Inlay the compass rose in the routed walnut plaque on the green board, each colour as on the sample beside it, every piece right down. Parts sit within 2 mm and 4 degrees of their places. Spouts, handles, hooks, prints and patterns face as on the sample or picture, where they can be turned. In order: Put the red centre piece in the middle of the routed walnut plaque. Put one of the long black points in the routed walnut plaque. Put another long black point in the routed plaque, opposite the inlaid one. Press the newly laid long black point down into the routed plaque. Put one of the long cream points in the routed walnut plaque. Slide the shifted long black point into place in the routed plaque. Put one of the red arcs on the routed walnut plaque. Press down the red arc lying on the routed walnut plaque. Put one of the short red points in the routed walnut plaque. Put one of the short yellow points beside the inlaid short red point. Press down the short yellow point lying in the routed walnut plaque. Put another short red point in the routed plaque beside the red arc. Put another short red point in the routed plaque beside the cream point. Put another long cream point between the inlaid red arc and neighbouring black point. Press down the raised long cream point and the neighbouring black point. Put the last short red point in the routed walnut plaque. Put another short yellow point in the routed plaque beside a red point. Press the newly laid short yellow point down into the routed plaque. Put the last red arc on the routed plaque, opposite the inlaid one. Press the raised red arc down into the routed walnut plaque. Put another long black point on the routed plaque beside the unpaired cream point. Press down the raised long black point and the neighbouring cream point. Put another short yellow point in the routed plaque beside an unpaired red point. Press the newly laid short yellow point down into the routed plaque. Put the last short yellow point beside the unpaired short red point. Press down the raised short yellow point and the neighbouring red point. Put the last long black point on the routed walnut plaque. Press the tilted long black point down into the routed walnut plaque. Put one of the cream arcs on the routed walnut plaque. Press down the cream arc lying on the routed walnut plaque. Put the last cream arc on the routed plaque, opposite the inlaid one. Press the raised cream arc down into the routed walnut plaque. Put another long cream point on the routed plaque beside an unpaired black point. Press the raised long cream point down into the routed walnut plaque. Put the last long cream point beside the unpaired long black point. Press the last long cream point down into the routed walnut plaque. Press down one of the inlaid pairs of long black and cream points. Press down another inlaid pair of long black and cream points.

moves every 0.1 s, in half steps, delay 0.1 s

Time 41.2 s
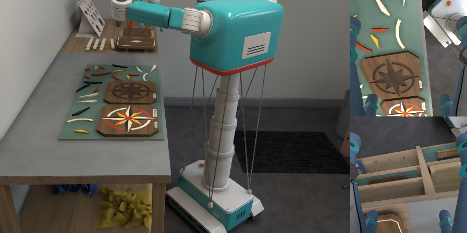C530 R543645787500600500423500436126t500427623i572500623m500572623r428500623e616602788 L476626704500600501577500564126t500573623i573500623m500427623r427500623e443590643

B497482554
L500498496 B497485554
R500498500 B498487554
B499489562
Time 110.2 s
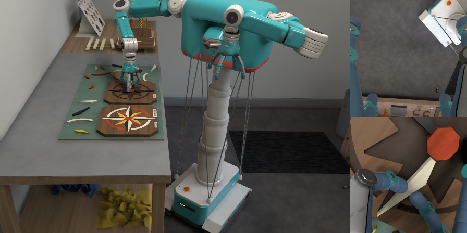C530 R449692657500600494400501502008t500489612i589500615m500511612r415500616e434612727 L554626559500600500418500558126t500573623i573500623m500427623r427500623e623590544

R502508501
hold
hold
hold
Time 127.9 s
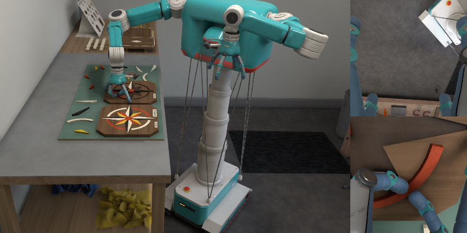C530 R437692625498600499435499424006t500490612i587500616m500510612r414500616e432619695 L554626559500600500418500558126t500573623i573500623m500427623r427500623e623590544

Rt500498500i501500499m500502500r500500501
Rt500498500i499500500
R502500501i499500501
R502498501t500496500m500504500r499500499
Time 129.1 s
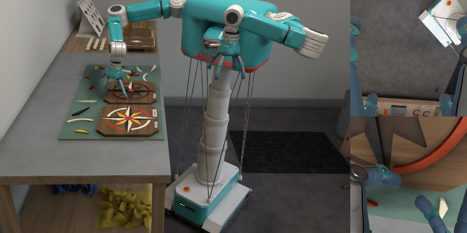C530 R429684632480597516435499424026t500480612i595500610m500520611r408500612e431613693 L553626559500600500418500558126t500573623i573500623m500427623r427500623e623590544

R479472519523500525500i502500498
R483472516523502525500i503500497r497500497
R487474513523502525500r494500495
R490476511523500525500
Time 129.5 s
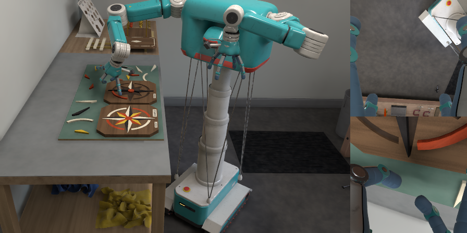C530 R424678636462587532435499424026t500480612i594500610m500520611r408500612e431610688 L553626559500600500418500558126t500573623i573500623m500427623r427500623e623590544

R495482506520500523500e507490463
R499490502517500520500r498500498e509482455
R502500501510500512500e507488468
R502508501
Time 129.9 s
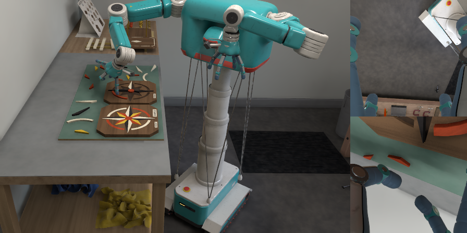C530 R422675637449574544435500424026t500480612i594500610m500520611r404500609e433608680 L553626559500600500418500558126t500573623i573500623m500427623r427500623e623590544

R500512504502500501500e503498490
R499514506i504500496r498500498e503496490
R497518505503500504500
R496522507504500504500
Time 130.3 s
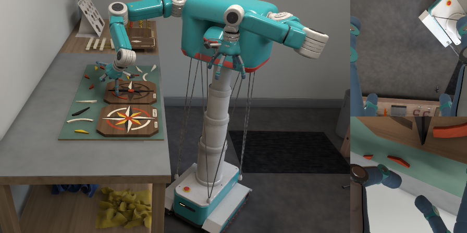C530 R422676638448573544435499424026t500480612i595500610m500520611r405500610e434607678 L554626559499600500418500558126t500573623i573500623m500427623r427500623e623590544

hold
R497522505
Ri504500496
hold
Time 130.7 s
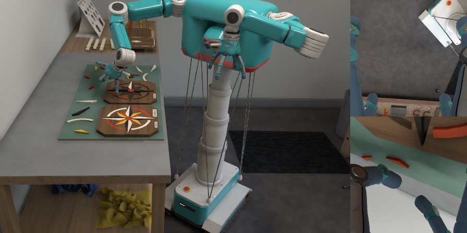C530 R422677638449575543435499424026t500480612i595500610m500520611r405500610e433607678 L554626559499600500418500558126t500573623i573500623m500427623r427500623e623590544

R500518504
R501506503506502505500
R504494500504502502500i505500495
R504490502495500493500i505500494
R501490503483500480500t500504499i503500497m500496500r498500498
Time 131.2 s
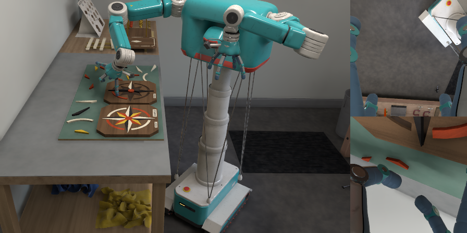C530 R422677638450575543435500424026t500480612i595500610m500520611r405500610e433606679 L553626559500600500418500558126t500573623i573500623m500427623r427500623e623590544

R496492512479502476500t500505497i500500499m500493497r499500499
R488496519477504475500t500503500m500497500r498500498
R478508531475506474500t500505497i500500499m500493496r499500499
R465518547475508474500t500509494i499500501m500486491r501500501
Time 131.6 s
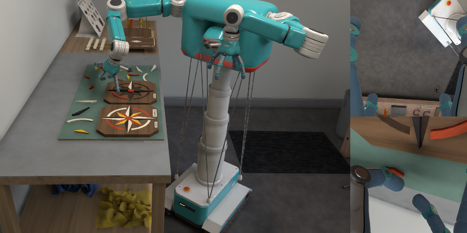C530 R421676639465588531434500425018t500484610i594500611m500515610r406500611e430603690 L553626559499600500418500558126t500573623i573500623m500427623r427500623e623590544

R454524564477510475500t500499501i502500498m500501501r497500497
R447524574477514475500i502500498
R443524579474516476500i503500497r497500497
R443524579475514479500r497500497e510480574
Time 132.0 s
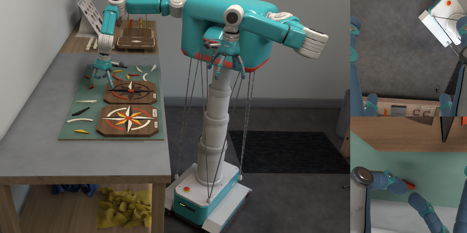C530 R412682652485598516428500431012t500486610i592500612m500512608r406500611e429601709 L553626559500600500418500558126t500573623i573500623m500427623r427500623e623590544

R443518579480514486500r498500498e512484557 Le500502500
R444510577487514491500
R444504577494514495500
R446500576498514499500r498500498
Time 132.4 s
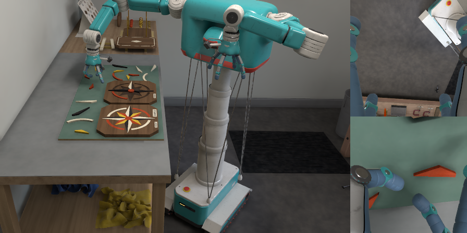C530 R399686668498600502421500439018t500484611i591500613m500516611r407500611e431598723 L553626559499600500418500558126t500573623i573500623m500427623r427500623e623590544

R453502568500512500500
R458506557500510500500
R470516541500508500500r498500498
R480522530500506500500
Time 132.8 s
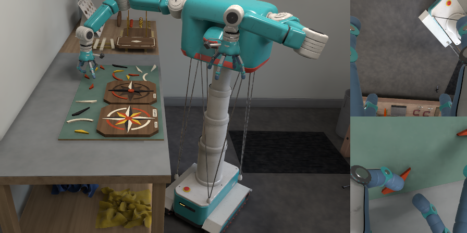C530 R388687683500600501415500447019t500484611i591500613m500516611r408500612e433598728 L554626559499600500418500558126t500573623i573500623m500427623r427500623e623590544

R488522519r498500498
R493516510r498500498
R498506504r498500498
R502500501
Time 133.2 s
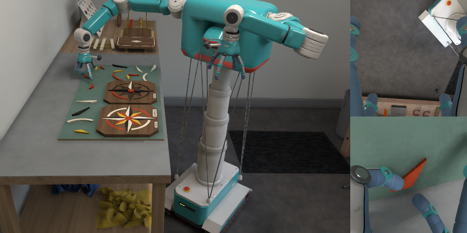C530 R385692687500600501414500449019t500484611i591500613m500516611r409500613e432601727 L553626559500600500418500558126t500573623i573500623m500427623r427500623e623590544

hold
R502498501500502500500r496500497
hold
hold
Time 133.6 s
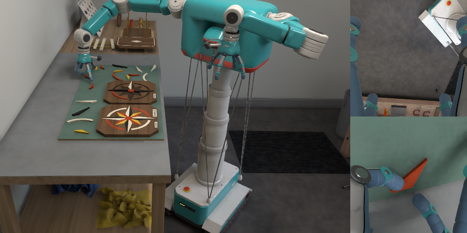C530 R385692687500600501414500449019t500484611i591500613m500516611r410500614e432602727 L554626559500600500418500558126t500573623i573500623m500427623r427500623e623590544

R502506501r497500497
R501514503r497500497
R499514502r497500497
R499510502r498500498
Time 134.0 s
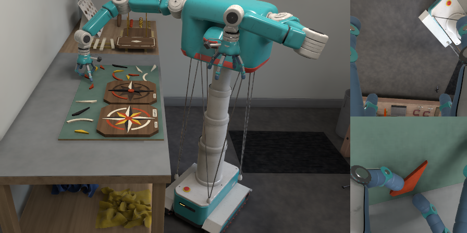C530 R385694687500600501414500450019t500484611i591500613m500516611r407500612e432603727 L554626559500600500418500558126t500573623i573500623m500427623r427500623e623590544

hold
hold
Rt500504500i505500496m500496501r496500496
Rt500505500
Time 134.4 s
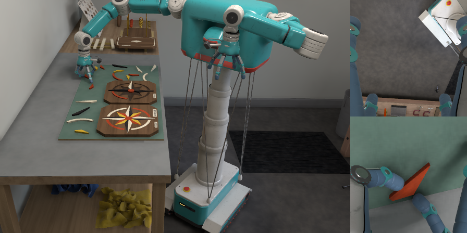C530 R385696688500600501414500450019t500484611i591500613m500516611r408500612e432604726 L554626559500600500418500558126t500573623i573500623m500427623r427500623e623590544

Rt500505500m500495500
Rt500505500m500494500
Rt500501499m500497498r496500497
Rt500502497i498500502m500496496r499500499
